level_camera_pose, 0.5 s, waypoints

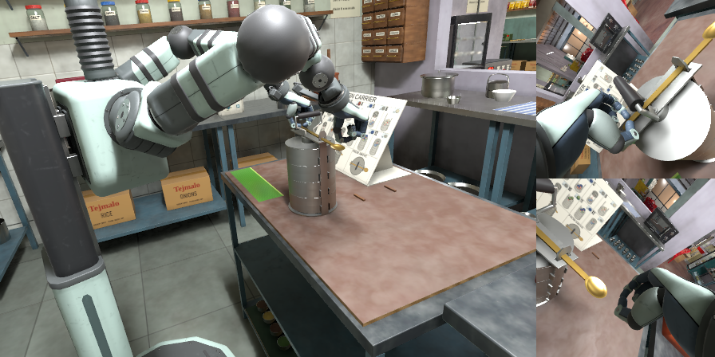R 165 237 767, -5 99 14, 93 0 38, 0, tips 14 33 90, 17 42 91, 6 37 57, -8 35 51. L 79 243 977, 5 100 1, -94 6 -34, 0, tips 15 -29 90, 16 -46 92, 6 -37 55, -8 -35 49. Base. Camera 1268, -3 37 93, 100 9 0
R541559442495599514593500538000t500500500i500500500m500500500r500500500 L520561494505600501406506466000t500500500i500500500m500500500r500500500 B500500500

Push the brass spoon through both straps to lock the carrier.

Rt500502500i500499499 L520563497506600502408506462000t500496498i501504498m500500499r500499499
